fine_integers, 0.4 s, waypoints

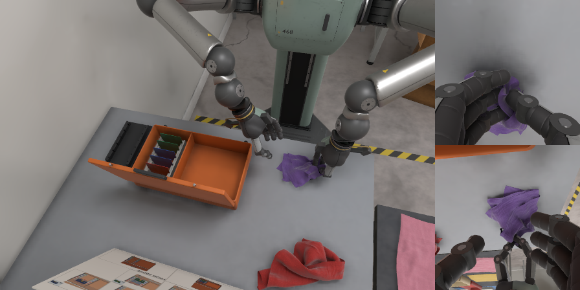R 535 -29 136, 1 51 -86, -100 1 0, 50, tips 0 -35 145, 23 33 147, 0 33 147, -23 33 147. L 527 140 57, -2 -10 -99, 99 14 -4, 1, tips 0 7 144, 23 -7 145, 0 -12 147, -23 -6 145. Base. Camera 1040 26 896, -51 -23 -83, -29 95 -9
53528,-2899,13579,-19123,19275,5210,4968,0,-3458,14496,2303,3294,14676,0,3280,14708,-2303,3297,14681,52708,14013,5669,20233,23307,-1456,98,0,697,14352,2303,-656,14513,0,-1171,14723,-2303,-630,14526,0,0,0

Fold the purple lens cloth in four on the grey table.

53505,-2856,13761,-19018,19156,5334,5947,0,-3908,14496,2303,3744,14676,0,3730,14708,-2303,3747,14681,52694,13987,6584,20295,23164,-1511,0,0,469,14260,2303,-692,14529,0,-575,14519,-2303,-592,14519,-1,1,1
